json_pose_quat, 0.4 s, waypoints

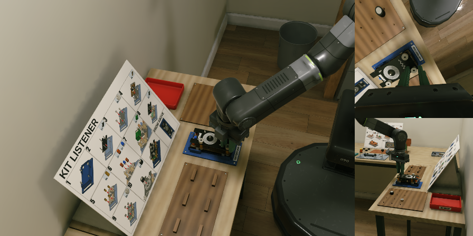R 366 -423 64, 0 0 -100, 35 94 0, 21. Camera 978 -239 995, -55 -31 -78, -41 91 -8
{"arm": {"position": [0.366, -0.423, 0.064], "rotation": [0.001, -0.176, -0.984, -0.001], "gripper": 0.021}}

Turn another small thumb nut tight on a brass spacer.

{"arm": {"rotation": [0.002, 0.303, -0.953, -0.001]}}
